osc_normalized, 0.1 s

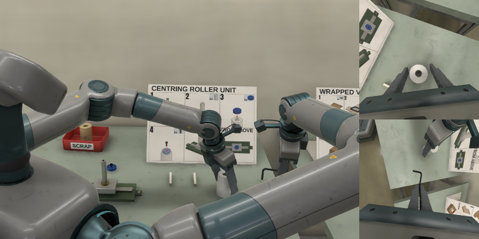R 706 -315 1000, 36 11 -93, 88 28 37, 4. L 748 -132 861, 31 -17 -94, -48 -88 0, 74. Base. Camera -300 -517 1625, 79 43 -43, 49 -87 3

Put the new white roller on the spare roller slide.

[0.000, 0.000, 0.000, 0.000, 0.000, 0.000, 1.00, 0.000, 0.000, 0.000, 0.000, 0.000, 0.000, 0.48, 0.000, 0.000, 0.000]
